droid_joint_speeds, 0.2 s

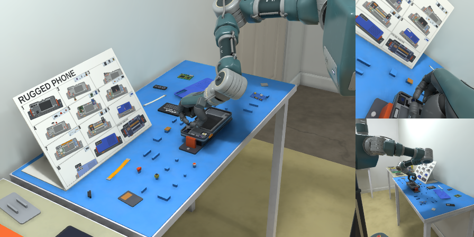R joints 77 37 -112 121 29 -102 130, 468 -124 50, 14 -10 -99, 79 -60 17, 0, tips 18 35 106, 19 56 108, 7 45 66, -10 42 59, -21 41 53. Torso joints 703. Base. Camera 422 1121 799, 6 -86 -50, -100 -5 -3

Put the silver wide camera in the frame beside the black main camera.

[0.00, 0.00, 0.00, 0.00, 0.00, 0.00, 0.00, 1.00, 0.000, 0.000, 0.000, 0.000, 0.000, 0.000, 0.000, 0.000, 0.000, 0.000, 0.000, 0.000, -0.003, -0.005, 0.004, 0.000, 0.000, 0.000, 0.00]
